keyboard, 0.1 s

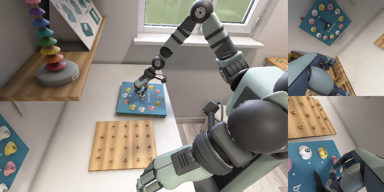R 16 591 665, -1 100 0, -92 -1 -40, 2, tips 15 28 90, 16 48 92, 5 37 53, -9 35 47. L 66 338 124, 0 100 0, 98 0 19, 81, tips 13 10 103, 18 -89 104, 3 -89 105, -11 -90 102. Base. Camera 672, 4 67 74, 100 -7 0

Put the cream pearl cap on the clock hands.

R> d5 f1 w11 x2
